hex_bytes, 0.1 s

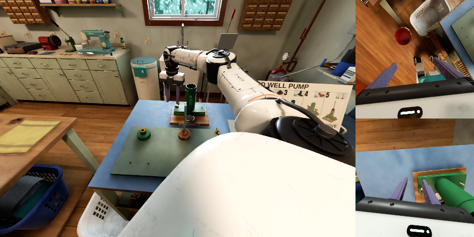R -31 415 661, -1 100 0, 96 0 -28, 50. L -310 206 -61, 0 100 0, 57 0 82, 128. Base. Head -55 40. Camera 494, 0 65 76, 100 0 0

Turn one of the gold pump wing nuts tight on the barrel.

7D085A7FF8008008009B0800800800800800800000800800800800800
